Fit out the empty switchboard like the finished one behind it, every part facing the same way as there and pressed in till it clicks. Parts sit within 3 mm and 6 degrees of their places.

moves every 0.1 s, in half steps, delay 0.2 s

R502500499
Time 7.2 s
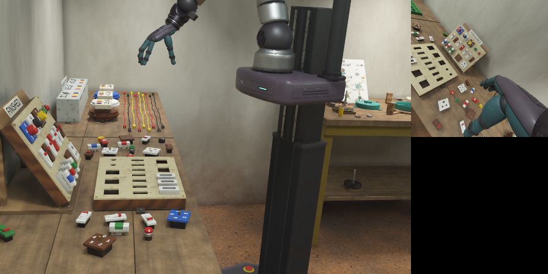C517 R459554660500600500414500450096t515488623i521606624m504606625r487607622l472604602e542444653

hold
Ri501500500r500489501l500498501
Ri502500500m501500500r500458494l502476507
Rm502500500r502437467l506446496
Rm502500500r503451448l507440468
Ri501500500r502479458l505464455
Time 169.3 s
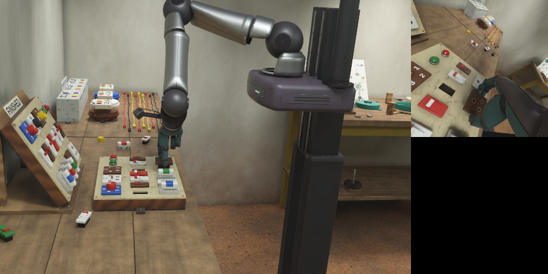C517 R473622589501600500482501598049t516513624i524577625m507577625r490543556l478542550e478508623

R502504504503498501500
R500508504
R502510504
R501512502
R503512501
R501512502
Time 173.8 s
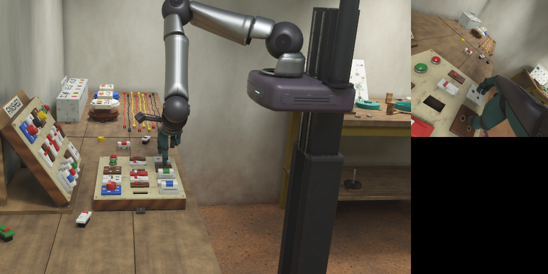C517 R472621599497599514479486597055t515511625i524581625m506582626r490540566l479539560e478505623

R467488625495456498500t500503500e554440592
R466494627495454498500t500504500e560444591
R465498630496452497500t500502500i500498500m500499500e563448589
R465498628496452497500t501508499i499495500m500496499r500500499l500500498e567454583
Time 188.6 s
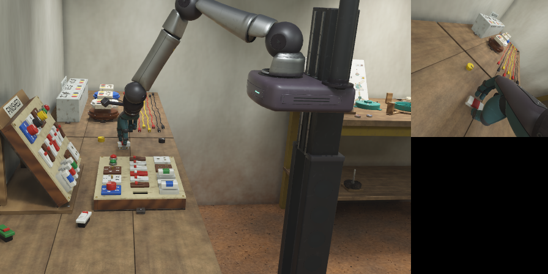C517 R428632663500600500463500593025t515527625i523568625m506568626r490540566l478539559e486504642

Rt500505500i500495500m500495500
Rt500503500i500495500m500494500
Rt500505498i500498499m500498499
Rt501513496i499495498m500496497r500500498l501500499
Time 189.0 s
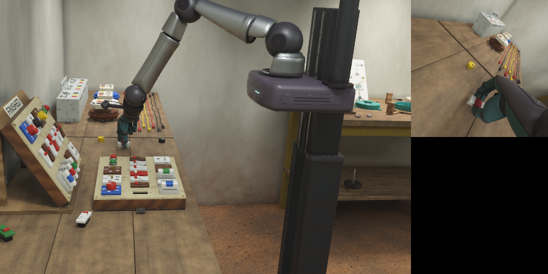C517 R428633663500600500463500593017t515530625i524562626m506562626r490540566l478539559e485505642

R502498499t502520493i499492497m500493496r500500497l501500497
R502490499t502521493i499491497m499491496r500500497
R504458498500502500500i499490497m499490496r500500497l500500498
R507424492r500500497l500500498
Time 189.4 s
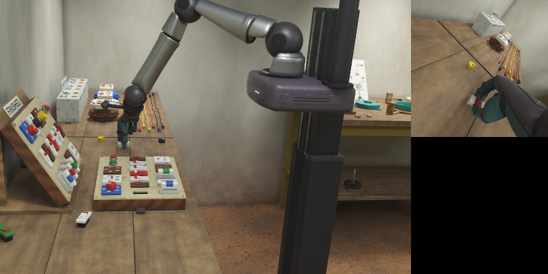C517 R428633663500600500463500593015t515533624i524563625m506563625r490540563l479540557e485505642

R514396475500504500500i498490497r500500497l500500498e530412498
R525388451498504501500r500500497l501501498
R537404423500506500500
R548428401500506500500r500501497l500501498
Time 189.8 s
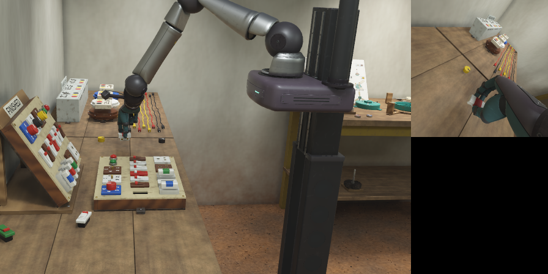C517 R430620660499600500464500593015t515533624i524562625m506562625r490540560l479540554e489493642

R558456385500506500500
R561476379500506500500
R564490375500506500500r499501499l500501499
R564496375500506500500
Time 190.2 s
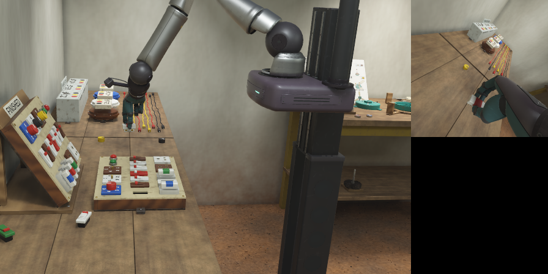C517 R438610642499600500468500595015t515533624i523562625m506562625r490541557l479541552e491483634

R563500373499506498500
R564500375499506498500r500502499l500500499
R562500376499506498500
R562498376500506500500e482506439
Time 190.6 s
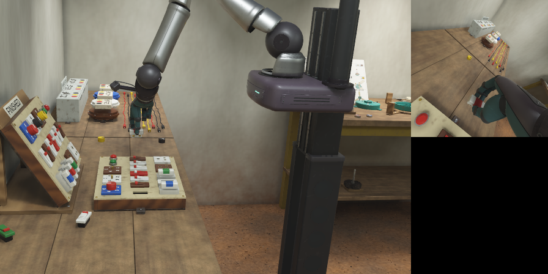C517 R449610619499600500471500596015t515533624i523562625m506562625r490543556l478542551e489481624

R562498376500506500500
R564498375500506500500
R564500375500506500500
R564500375499506498500
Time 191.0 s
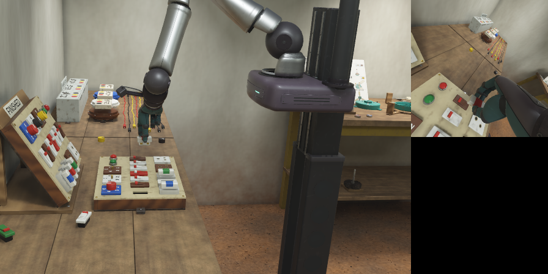C517 R459610599499600500475499597015t515533624i523562625m506562625r490543556l478542551e486481613

R564500375499506498500
R562500376499506498500
R562504376500506500500
R561510379500506500500
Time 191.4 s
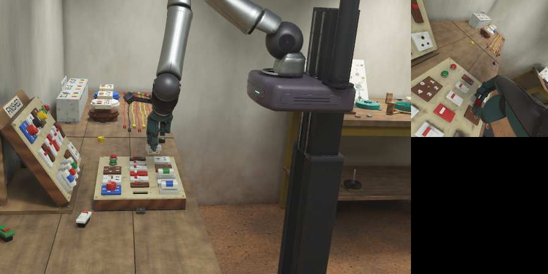C517 R467610581499600500478500597015t515533624i523562625m506562625r490543556l478542551e484484600

R557522388498506501500
R552534404500506500500
R537542432
R522542460500504500500
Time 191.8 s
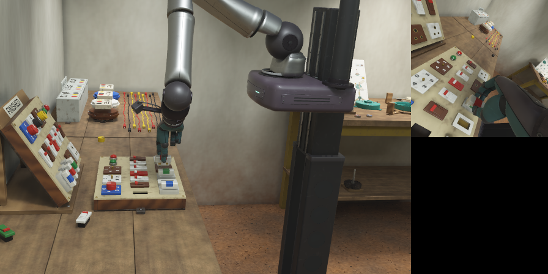C517 R477614560499600501481499598015t515533624i523562625m506562625r490543556l478542551e483491586

R510530484
hold
R503504501
hold
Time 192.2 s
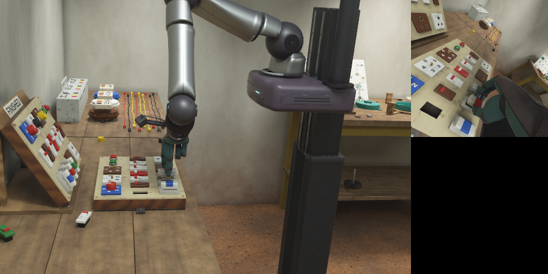C517 R479619556499600501483499598015t515533624i523562625m506562625r490543556l478542551e482497580

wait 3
R500498504
hold
hold
R502498504
hold
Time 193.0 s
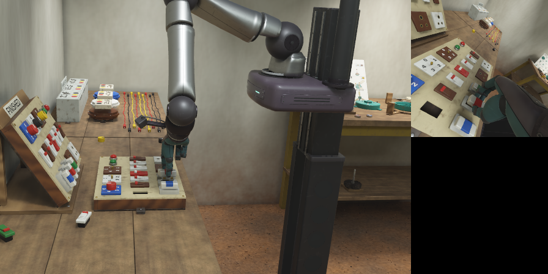C517 R479619556499600501483499598015t515533624i523562625m506562625r490543556l478542551e482497581

hold
R502500504
R502502504498498501500
R502506504
R501508502498498501500
R501510502
R501510502
